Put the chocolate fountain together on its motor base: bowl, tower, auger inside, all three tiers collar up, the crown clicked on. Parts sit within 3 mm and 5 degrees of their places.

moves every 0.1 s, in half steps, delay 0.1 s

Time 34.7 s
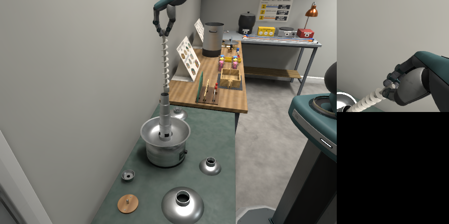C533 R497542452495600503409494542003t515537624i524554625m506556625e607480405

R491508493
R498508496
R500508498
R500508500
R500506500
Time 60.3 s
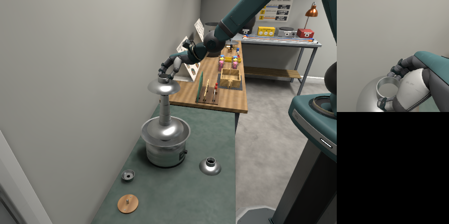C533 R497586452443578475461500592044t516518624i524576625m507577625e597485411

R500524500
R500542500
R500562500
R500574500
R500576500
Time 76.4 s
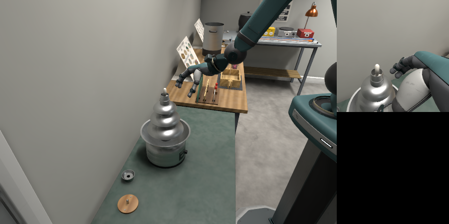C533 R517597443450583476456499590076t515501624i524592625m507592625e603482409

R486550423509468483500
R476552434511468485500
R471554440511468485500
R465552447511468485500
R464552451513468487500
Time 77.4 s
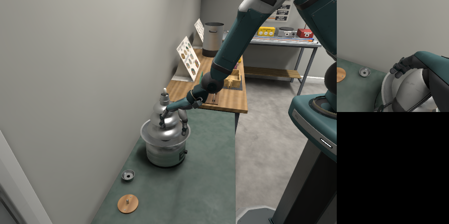C533 R504625415488597479413500550076t515501624i524592625m507592625e578496406

R452550476517468493500
R450552480518470495500
R450552482518470495500
R449554484518470497500
R445554487520470498500
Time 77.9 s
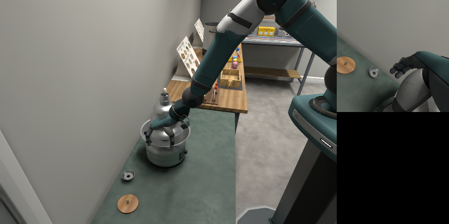C533 R491639410499600494403501523076t515501624i524592625m507592625e565508404

R441556491520470500500
R437560495520470502500
R434564498520470504500
R428568500520472504500
R426572504519476506500
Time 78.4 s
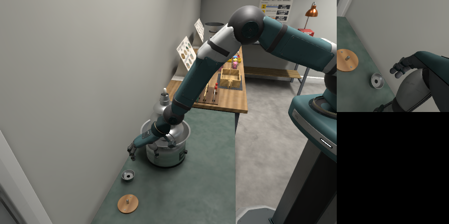C533 R474655409498599513400499494076t515501624i524592625m507592625e553527403

R427572510517480509500
R435570513515484509500
R445564515509492507500
R461552511504498506500
R477538508
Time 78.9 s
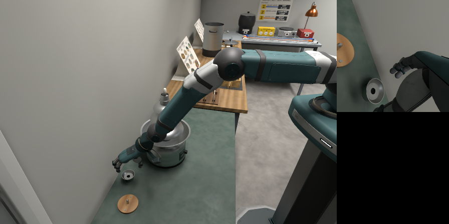C533 R457674412491597524402496480076t515501624i524592625m507592625e546554403

R490524505
hold
hold
R500500500
hold
R500506500t500505500i500495500m500495500
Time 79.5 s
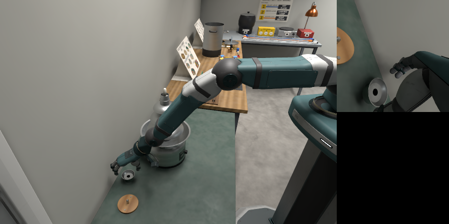C533 R455678413490596524402494480076t515501624i524592625m507592625e546562403

R500518500
R500532500t500502500i500499500m499500500
R500540500500500502500t500506500i500497500m500497500
R500538500t501500500i500499500m500499500
R500530500t500508500i500495500m500495499
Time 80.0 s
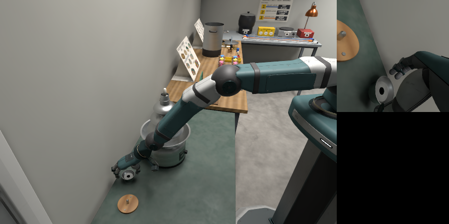C533 R455684413489596524402494480069t515505625i524589625m506589625e546568403

R500518500t500499500i500501500m500499500
Ri500501500m500501500
hold
Rt500505500i500494500m500494500
R500500500t500511500i500488500m500488500
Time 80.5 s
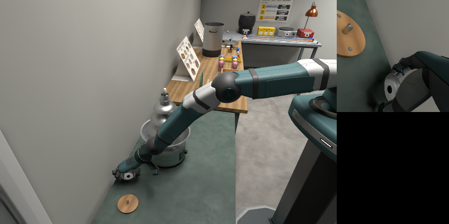C533 R455688413489596524402494480065t515507625i524587625m507587625e547573403

Rt500511500i500488500m500488500
Rt500511500i500488500m500488500
Rt500510500i500489500m500489500
Rt500502499i500499499m500499499
Rt501510498i499498499m500497498
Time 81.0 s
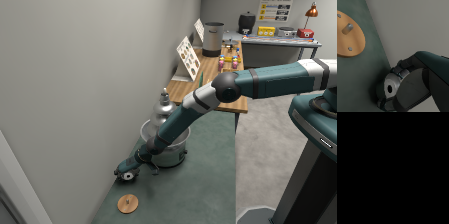C533 R455688413489596524402494480041t515517625i524572626m507573626e547573403

Rt502519495i498495498m499493496
Rt502519496i499493498
Rt501520496i499489498m500488497
Ri499488498
hold
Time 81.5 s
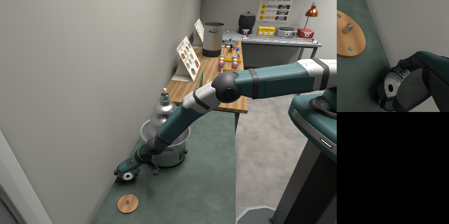C533 R455688413489596524402494480038t516520624i524573625m506574625e547573403

hold
R500482500
R502464500500500498500
R508442499
R516428499500500496500
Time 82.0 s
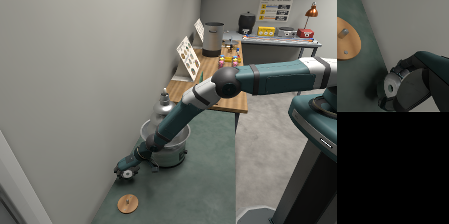C533 R455683413489596524402494480038t515519624i524572625m507573625e546569403

R524412500501498494500
R532404501501498494500
R539398505501500494500
R541398507
R541398511500502496500
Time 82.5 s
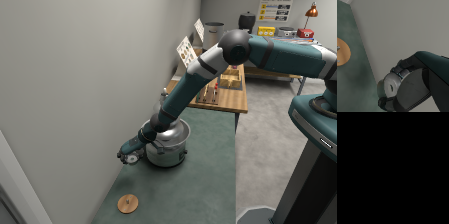C533 R463659413493597525402498479038t515519624i524572625m507573625e548542403

R543398512500502496500
R545398514500502496500
R546400518500504496500
R544400524500506498500
R545400528500506498500
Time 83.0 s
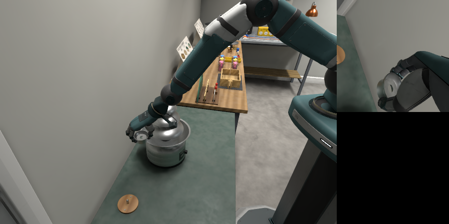C533 R475632417495597525402500482038t515519624i524572625m507573625e560515404

R545402532500506498500
R545404536500508498500
R544406543500510500500
R542408549500512500500
R541412557500512498500
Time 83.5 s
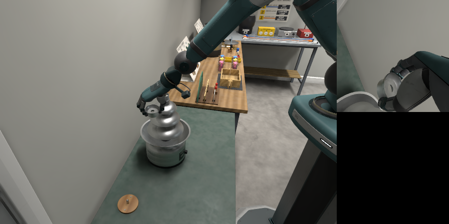C533 R486607426497597526401499489038t515519624i524572625m507573625e577496405

R538418565500514498500
R534432575500516502500
R529446582501518506500
R520474577501518506500
R513500563501514506500
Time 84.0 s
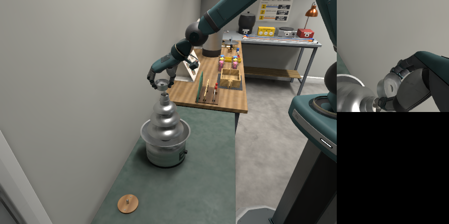C533 R495588444498597526400497504038t515519624i524572625m507573625e592487408

R505518542500510504500
R502524524
R503516510502502502500
hold
hold
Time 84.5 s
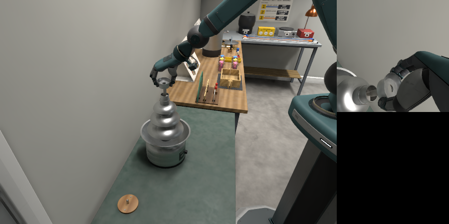C533 R496592451497596526401494510038t515519624i524572625m507573625e591488411

R500500500
hold
R500502500498502500500
R500502500496504500500
R500502500494506499500
R500502500494506499500
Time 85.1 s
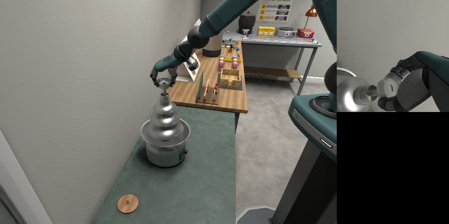C533 R496593451497597525401494511038t515519624i524572625m507573625e591488411

R500502502494506501500
R500502502496506500500
R502508500496504500500
R502514500
R500520500
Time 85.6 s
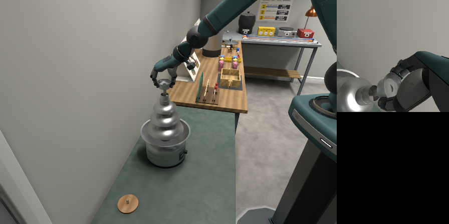C533 R497594451499598520402495517038t515519624i524572625m507573625e590489412

R500524500
R500526500
R500524500
R500520500
R500520500
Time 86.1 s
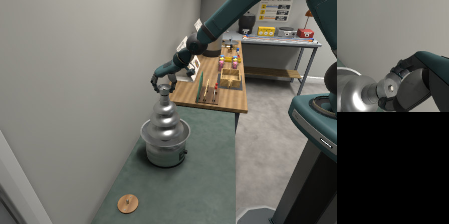C533 R496600451499598520402495517038t515519624i524572625m507573625e587491413

R500520500
R500518500
R500510500
hold
hold
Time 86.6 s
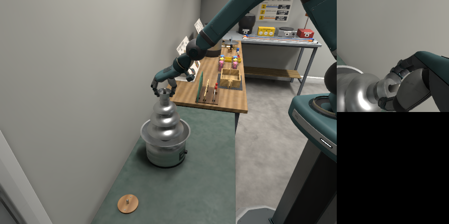C533 R496604451499598520402495517038t515519624i524572625m507573625e585493414

Rt501515497i499493499m499492498
R500500500t500505499i500498499m500497499
Rt500499500i500501500m500501500
Rt500497500i500503500m501503500
R502498500t500495500i500505500m500505500
Rt500488500i500514500m500513500
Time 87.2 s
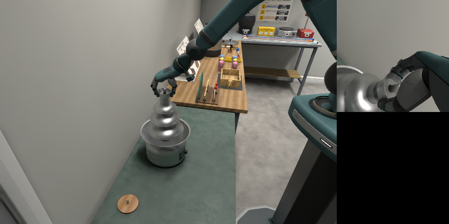C533 R496604451499598520402495517042t515517624i524574625m507575625e585493414

Rt500490500i500512500m500511500
R500498500t500494500i500508500m500507500
R500488500
R500476500
R500468500
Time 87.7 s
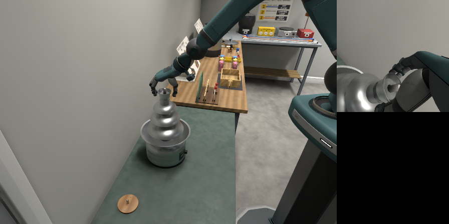C533 R497603451499598520402495517064t515507624i524586625m507586625e585492414

R500466500498502500500t500508500i500493500m500494500
R500474502496506500500t500513500i500487500m500488500
R500486502492510501500t500513500m500488500
R500496502490510499500t500511500i500488500m500488500
R498500502490510499500t500509500i500495500m500495500
